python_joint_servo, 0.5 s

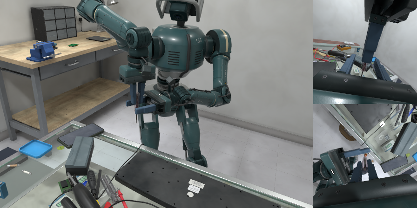R joints -32 135 30 96 -53 78 10, 456 -324 176, -1 0 -100, 27 -96 0, 16. L joints 49 -16 -60 72 57 -20 161, 458 -334 150, 27 -96 0, -96 -27 1, 55. Torso joints 378. Camera 1189 -513 530, -85 30 -44, 31 95 6
right.servo_j([-0.560, 2.365, 0.530, 1.672, -0.923, 1.362, 0.180])
right.gripper.move(0.016)
left.servo_j([0.862, -0.273, -1.045, 1.265, 0.997, -0.347, 2.815])
left.gripper.move(0.055)
torso.move(0.378)

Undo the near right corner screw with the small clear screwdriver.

right.servo_j([-0.556, 2.364, 0.529, 1.675, -0.927, 1.358, 0.539])
right.gripper.move(0.000)
left.servo_j([0.765, -0.160, -0.953, 1.456, 1.004, -0.460, 2.763])
